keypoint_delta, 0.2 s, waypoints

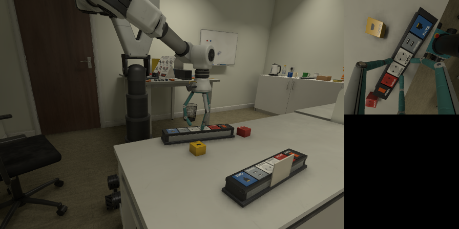R 123 272 744, 0 100 0, -28 0 96, 59, tips 0 -36 200, 31 18 200, -31 18 200. Camera 337, 1 29 96, 100 -2 0

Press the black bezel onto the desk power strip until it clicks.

R500506500500500496498500504t500500500i500500500m500500500
